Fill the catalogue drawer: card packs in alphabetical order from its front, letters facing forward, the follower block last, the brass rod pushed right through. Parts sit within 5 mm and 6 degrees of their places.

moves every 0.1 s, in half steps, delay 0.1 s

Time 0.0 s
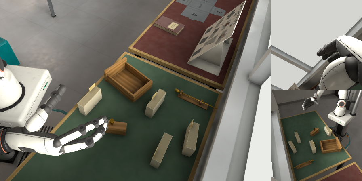C551 R464616329561493579579504439136t521485675i530648677m506649678r482650673l460647646e373545361

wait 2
Ri501500500m501500500r500485502l500497502
Ri503500500m502500500r501441491l502469509
Rm503500500r502416458l509424494
Ri503501500r503429424l511413454
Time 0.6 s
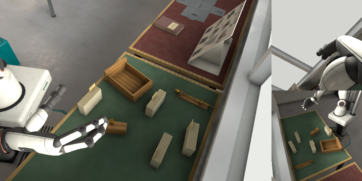C551 R464616329561493579579504439136t521485675i532648677m507649678r483609671l461627653e373545361

Rr501467433l506445432
Rr501494465l502484451
Rl499502479
Rr501500497l501502495
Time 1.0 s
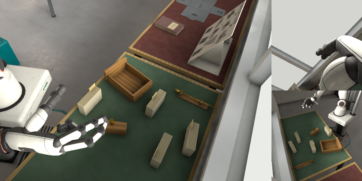C551 R464616329562493579579504439136t521484675i534648677m509649678r485557596l469554590e373545361

Rr501500498l501501496 B502503500
Rl501500497 B506513500
B513525500
B518536500
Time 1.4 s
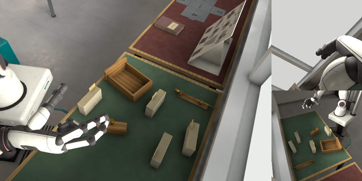C551 R466616332561493579579504439136t521484675i534648677m509649678r486557594l470555585e374545363

R504500505i500501500 B523545500
B526550500
B527554500
B527554500
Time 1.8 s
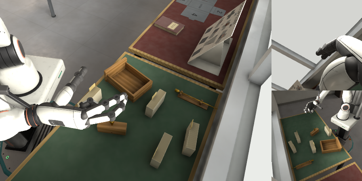C551 R479616352561493579579504439136t521484675i534649677m509649678r486557594l470555585e386545381

B525550500
B522543500
B518535500
B513525500
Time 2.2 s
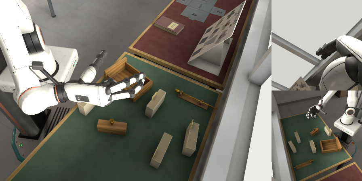C551 R492616372562493579579504439136t521484675i534649677m509649678r486557594l470555585e399545402

B506513500
hold
hold
hold
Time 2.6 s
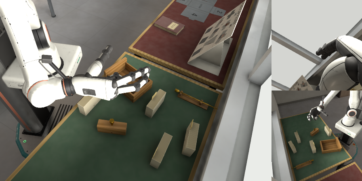C551 R495616376562493579579504439136t521484675i534649677m509649678r486557594l470555585e403545408

hold
R502500501i500499500
R511504496498504506500t500501501m500499500
R520508490495508516500
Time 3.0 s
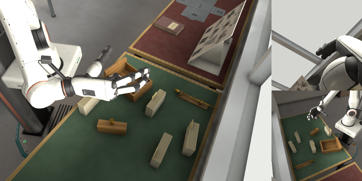C551 R495617376562494578579504438136t521484675i534648677m509649678r486557594l470555585e403545408

R531510489492512524500
R541514483489516527500
R546516480489520532500
R547516481489520534500
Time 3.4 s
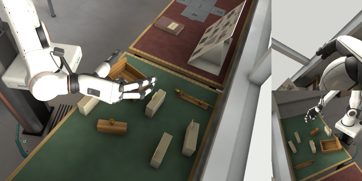C551 R503621372568510573571514431136t521485676i534648677m509648678r486557594l470555585e401544415

R546514482487520533500
R546516480487520533500
R549514479487522533500
R547514481487520533500
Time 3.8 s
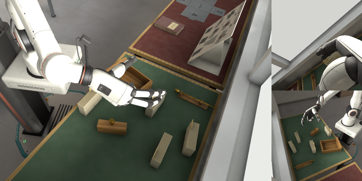C551 R514626367572532562556525421136t521485676i534648677m509648678r486557594l470555585e398543423

R549514482487520533500
R547514481487520530500
R539510485489516524500
R531506489491512518500
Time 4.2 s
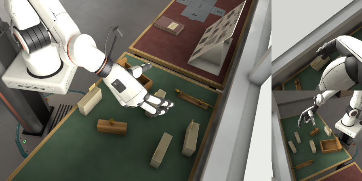C551 R524631362569553549539530413136t521485676i534648677m509648678r486557594l470555585e397543424

R526506489492510517500
R524508491493510515500
R524508491493510515500
R524508491493510515500
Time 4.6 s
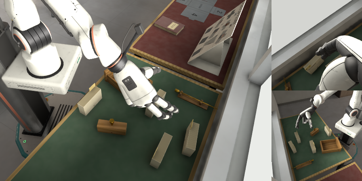C551 R530633359565564541528530409136t521485676i534648677m509648678r486557594l470555585e400544422

R527506491493510515500
R527508491495508516500
R526508489495508516500
R526510489493510515500
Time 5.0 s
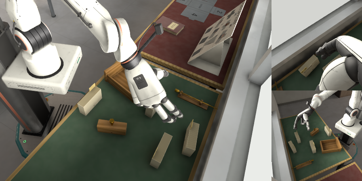C551 R536636357559573535519529406136t521485676i534648677m509648678r486557594l470555585e406544419

R524510491493510515500
R524510491495510516500
R535512487493512522500
R546516482489514527500
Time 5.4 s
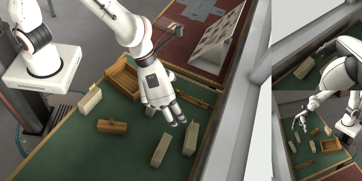C551 R541639354551582527508527404136t521485676i534648677m509648678r486557594l470555585e414546416

R555520481489518532500
R556522480489518532500
R556522480489518532500
R553522480489516532500
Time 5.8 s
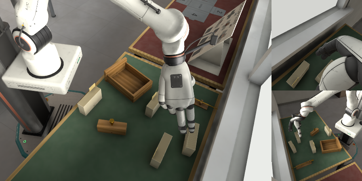C551 R552644349533593514489519402136t521485676i534648677m509648678r486557594l470555585e433553410

R551520483491514528500
R545522484491514526500
R538526486492512524500
R534538488494510521500
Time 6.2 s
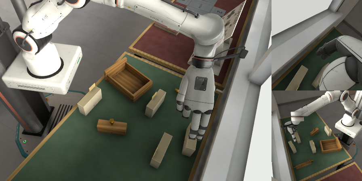C551 R562649344513599504474508404136t521485676i534648677m509648678r486557594l470555585e456570406

R530548490495508516500
R522556491496506512500
R514562495497504508500
R507560498499502504500
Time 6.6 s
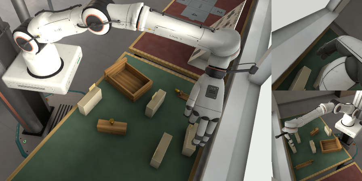C551 R567660342501600500468501405136t521485676i534648677m509648678r486557594l470555585e472591404

R503550500
R500532500
R497512500
hold
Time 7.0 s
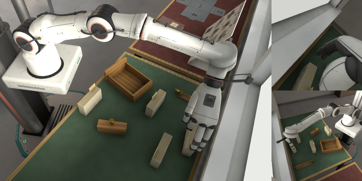C551 R568669341500600500467500406136t521485676i534648677m509648678r486557594l470555585e475598403

hold
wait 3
R497496500
hold
hold
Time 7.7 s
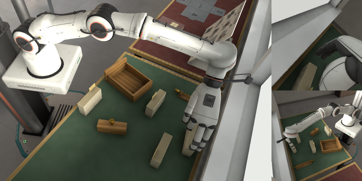C551 R568669341500600500467500406136t521485676i534648677m509648678r486557594l470555585e474597403

hold
R494520501
R494540501
R494548501
R497544500
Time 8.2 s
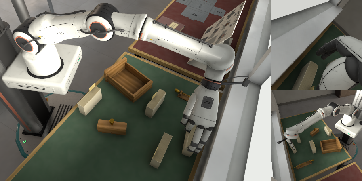C551 R568674342500600500467500405136t521485676i534648677m509648678r486557594l470555585e474597403

R497538500
R497530500
R497516500
R497504500
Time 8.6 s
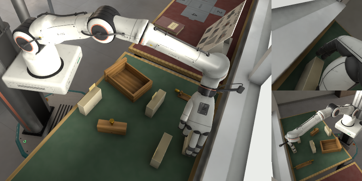C551 R567683342500600500467500406136t521485676i534648677m509648678r486557594l470555585e475599403

hold
hold
Rt500506501i500494501m500497500
Rt500512501i500488501m500492500
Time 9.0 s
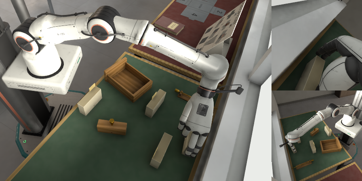C551 R567683342500600500467500406136t521486676i534648677m509648678r486557594l470555585e475599403

Rt500514501i500485501m500488500
Rt500512500i500488500m500488500
Rt500498500i500501500m500488500
Rt500507501i499497501m500499500
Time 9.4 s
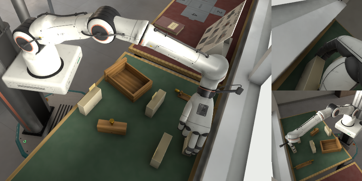C551 R567684341500600500467500406121t521495676i534636677m509637678r486557594l470555585e475599403

Rt500519502i499492501m500497500r500501497l501501497
Rt500531502i499487501m500493500r500500496l501501496
R499492502t501530502i499486502m500489500r500500496
R497472500i499484502m500487500r500500496l501501496
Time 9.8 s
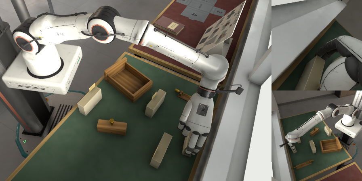C551 R567684342500600500467500406119t521497677i534637678m509637678r486557591l470556581e475599403

R495446504i499483502r500500496
R489424512500502500500r500500496l501501497
R477416523500504500500r500501496l500501497
R462424539503506500500
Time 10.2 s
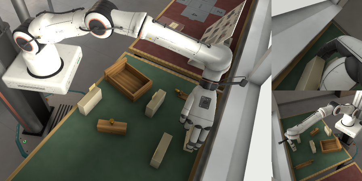C551 R566671343501600500466500406118t521498677i534636678m509637678r486557586l470557578e473595404

R448436556503508500500m500487500r499501496l500501497
R434456570502510501500
R428474578502510501500r499501497l500501497
R424484583504510501500
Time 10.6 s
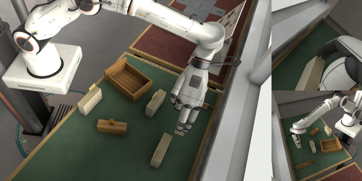C551 R554660356502600501461502408118t521498677i534636678m509637678r486558582l470558574e464577410

R424486580504512501500r500502498l500501498
R423486582504512501500
R423486585504512501500
R424486583503512502500t502528501r499502499
